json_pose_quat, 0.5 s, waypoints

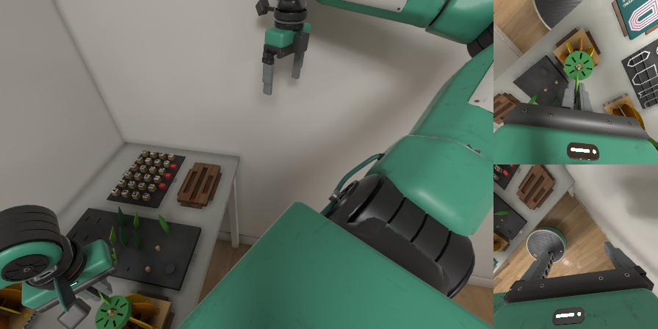R 410 -527 402, 0 0 -100, 0 -100 0, 110. L 400 34 179, 0 0 -100, 23 97 0, 8. Base. Camera 109 -62 655, 47 -52 -71, -74 -67 0
{"right": {"position": [0.410, -0.527, 0.402], "rotation": [0.001, -1.000, 0.000, 0.001], "gripper": 0.110}, "left": {"position": [0.400, 0.034, 0.179], "rotation": [0.002, -0.115, -0.993, 0.000], "gripper": 0.008}, "base": [0.000, 0.000, 0.000]}

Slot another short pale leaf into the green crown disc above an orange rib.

{"right": {"rotation": [0.000, -1.000, 0.000, 0.001]}, "left": {"position": [0.402, 0.033, 0.216], "rotation": [-0.001, -0.120, -0.993, 0.002], "gripper": 0.009}}
